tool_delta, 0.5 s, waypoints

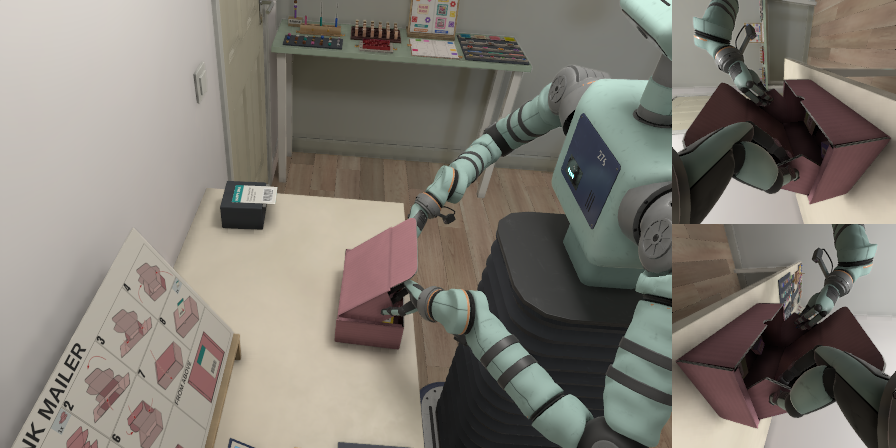R 167 791 874, -70 71 7, -22 -12 -97, 0, tips 12 31 104, 17 40 103, 3 43 105. L 148 792 687, -70 71 7, 2 12 -99, 0, tips 13 -31 104, 17 -39 104, 4 -43 106. Base. Camera 907, 4 64 77, 100 -6 0

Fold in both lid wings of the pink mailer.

R519495511497475481500t507532482i499483490m501486491 L519506510502476519500t508468482i498519489m501515491 B500500500
